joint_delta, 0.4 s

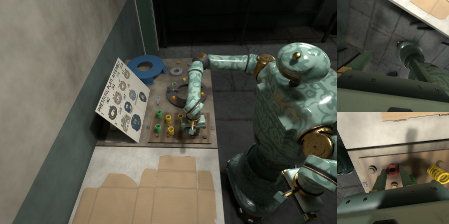R joints 107 22 -99 98 -117 99 -40, 494 -62 30, 0 0 -100, 100 -8 0, 35. L joints 43 136 -14 134 163 -95 50, 285 378 220, 0 0 -100, 0 -100 0, 110. Torso joints 240. Base. Camera 633 543 925, -3 -66 -75, -99 14 -8

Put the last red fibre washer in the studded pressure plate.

R576573514545544554443492 L499500501500500500501500 B500500500
